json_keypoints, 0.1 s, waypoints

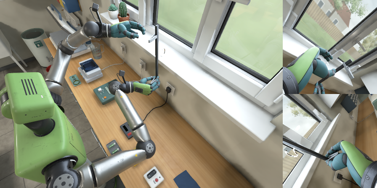R 603 26 428, 96 29 -5, 28 -96 -6, 4, tips 12 34 123, 24 51 125, 7 54 125, -10 43 56, -22 42 51. L 561 133 645, 45 -89 -11, -89 -45 -1, 36, tips 15 -21 124, 24 -72 125, 7 -72 126, -10 -40 65, -21 -39 59. Camera 254 -420 981, 31 55 -77, 87 -50 0
{"right": {"points": [487.7, -8.8, 433.2, 599.2, 36.9, 428.3, 605.9, 14.3, 426.9], "thumb": [12.1, 34.4, 123.3], "index": [24.0, 51.5, 124.5], "middle": [6.9, 54.4, 124.6], "ring": [-10.1, 43.1, 56.1], "little": [-21.9, 41.7, 50.6]}, "left": {"points": [507.6, 239.8, 657.8, 536.6, 120.9, 644.2, 586.4, 146.0, 645.0], "thumb": [15.4, -21.2, 124.1], "index": [23.9, -71.7, 125.4], "middle": [6.9, -72.3, 125.7], "ring": [-10.1, -39.8, 65.5], "little": [-21.1, -39.0, 59.4]}}

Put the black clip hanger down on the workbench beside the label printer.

{"right": {"points": [487.0, -8.3, 434.1, 599.2, 35.1, 428.8, 604.8, 16.0, 427.7], "thumb": [20.0, 68.0, 107.9], "index": [18.5, 33.5, 115.2], "middle": [4.2, 34.8, 112.6], "ring": [-10.2, 43.3, 56.0], "little": [-21.5, 41.7, 50.6]}, "left": {"points": [518.9, 215.7, 633.4, 547.3, 96.9, 617.3, 597.1, 121.8, 617.7], "thumb": [15.5, -20.4, 124.6], "index": [23.9, -71.5, 125.5], "ring": [-10.2, -39.8, 65.2], "little": [-20.7, -39.1, 59.4]}}
